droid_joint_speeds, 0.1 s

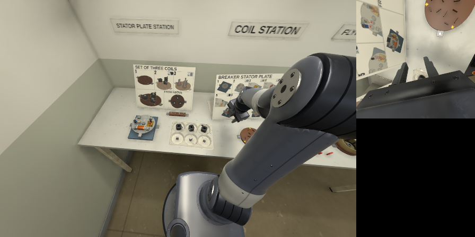R joints 15 20 105 2 39 48, 467 -105 988, 28 -5 -96, -87 -43 -23, 44. Torso joints 513. Base. Head 6 53. Camera 15 161 1531, 60 6 -79, 10 -100 0

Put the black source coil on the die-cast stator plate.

[0.53, 0.27, -0.36, -0.04, 0.03, -0.72, 0.60, 0.000, 0.000, 0.000, 0.00, 0.00, 0.00]
